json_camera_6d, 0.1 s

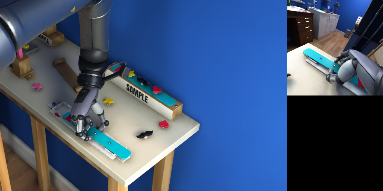R -111 96 1123, 33 89 32, -65 46 -61, 14, tips 15 20 91, 15 56 92, 5 38 53, -9 36 48. Base. Camera 1612, 6 -76 -65
{"arm": {"position": [-0.111, 0.096, 1.123], "rotation": [0.685, 0.008, -0.728, -0.649, 0.461, -0.606], "gripper": 0.014, "thumb": [0.015, 0.020, 0.091], "index": [0.015, 0.056, 0.092], "middle": [0.005, 0.038, 0.053], "ring": [-0.009, 0.036, 0.048]}, "base": [0.000, 0.000, 0.000]}

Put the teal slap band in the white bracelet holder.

{"arm": {"position": [-0.113, 0.091, 1.124], "rotation": [0.650, -0.002, -0.760, -0.681, 0.441, -0.584], "gripper": 0.000, "thumb": [0.014, 0.021, 0.089], "index": [0.015, 0.052, 0.090], "middle": [0.005, 0.037, 0.054], "ring": [-0.009, 0.035, 0.049]}, "base": [0.000, 0.000, 0.000]}
